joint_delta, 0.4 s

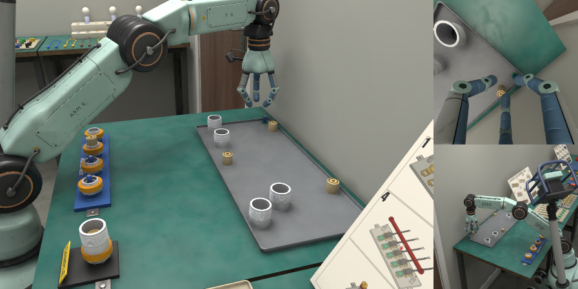R joints -22 35 41 -5 90 8, 605 216 81, 3 1 -100, 97 23 3, 36, tips 0 -26 147, 23 13 146, -22 13 147. Torso joints 23. Base. Camera 237 -691 444, 23 86 -46, 97 -26 0

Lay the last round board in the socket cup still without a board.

R504569388496517579501i500500500m500500500 B500500500
